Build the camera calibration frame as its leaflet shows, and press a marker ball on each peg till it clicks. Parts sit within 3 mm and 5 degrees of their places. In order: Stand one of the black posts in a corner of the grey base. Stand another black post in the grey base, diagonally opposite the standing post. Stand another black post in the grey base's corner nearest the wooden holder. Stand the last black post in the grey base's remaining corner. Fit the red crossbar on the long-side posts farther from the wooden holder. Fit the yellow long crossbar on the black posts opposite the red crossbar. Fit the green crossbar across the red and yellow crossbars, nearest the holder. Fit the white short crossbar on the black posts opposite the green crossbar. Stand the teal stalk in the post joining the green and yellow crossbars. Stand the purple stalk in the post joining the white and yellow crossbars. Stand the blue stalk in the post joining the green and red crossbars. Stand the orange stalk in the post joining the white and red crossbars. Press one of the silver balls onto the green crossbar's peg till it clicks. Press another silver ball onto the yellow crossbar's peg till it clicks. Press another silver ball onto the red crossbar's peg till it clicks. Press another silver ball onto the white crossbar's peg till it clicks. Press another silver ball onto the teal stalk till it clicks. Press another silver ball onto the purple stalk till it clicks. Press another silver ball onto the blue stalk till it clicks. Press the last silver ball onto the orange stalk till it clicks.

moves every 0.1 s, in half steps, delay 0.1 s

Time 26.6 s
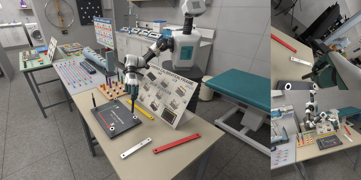C530 R493614425489596475516477404004t517540624i522559623m504559622r490540566l479539560e487620524

R505502503524506488500
R505512503522506488500
R504520501518506489500
R502524500513504493500
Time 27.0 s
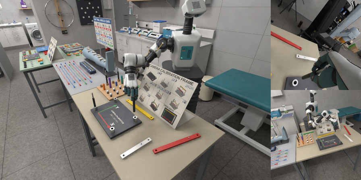C530 R494616426497600491511491401004t517540624i522559623m504559622r490540566l479539560e492622514

R500520500
R500510502
hold
hold
